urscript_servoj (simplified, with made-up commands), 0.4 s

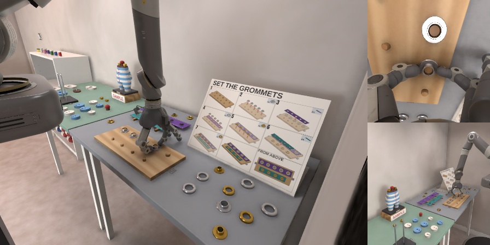R joints 9 46 14 127 -55 15 35, 456 32 19, 0 0 -100, 98 21 0, 33, tips 0 -30 158, 30 114 165, 0 27 160, -30 114 166. Torso joints 864. Camera 108 -553 435, 59 70 -41, 77 -64 1
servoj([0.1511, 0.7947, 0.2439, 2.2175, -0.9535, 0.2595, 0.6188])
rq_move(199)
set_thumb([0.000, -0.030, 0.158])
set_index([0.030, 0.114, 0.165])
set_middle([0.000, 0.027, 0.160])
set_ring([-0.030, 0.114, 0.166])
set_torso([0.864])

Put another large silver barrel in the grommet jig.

servoj([0.1500, 0.7932, 0.2428, 2.2189, -0.9538, 0.2581, 0.6204])
rq_move(201)
set_index([0.030, 0.115, 0.165])
set_ring([-0.030, 0.115, 0.165])
